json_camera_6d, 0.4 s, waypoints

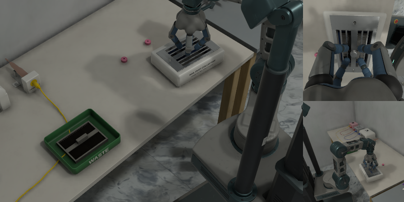R 131 -197 1772, -1 66 75, -10 75 -66, 43, tips 0 -31 157, 29 0 157, 0 31 157, -29 0 157. Camera 1290, 1 -66 -75
{"arm": {"position": [0.131, -0.197, 1.772], "rotation": [0.995, 0.078, -0.055, -0.096, 0.749, -0.656], "gripper": 0.043, "thumb": [0.000, -0.031, 0.157], "index": [0.029, 0.000, 0.157], "middle": [0.000, 0.031, 0.157], "ring": [-0.029, 0.000, 0.157]}}

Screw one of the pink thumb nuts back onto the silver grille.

{"arm": {"position": [0.095, -0.216, 1.751], "rotation": [1.000, 0.008, 0.009, 0.000, 0.753, -0.658], "gripper": 0.032, "thumb": [0.000, -0.025, 0.155], "index": [0.022, 0.000, 0.155], "middle": [0.000, 0.021, 0.154], "ring": [-0.020, 0.000, 0.154]}}
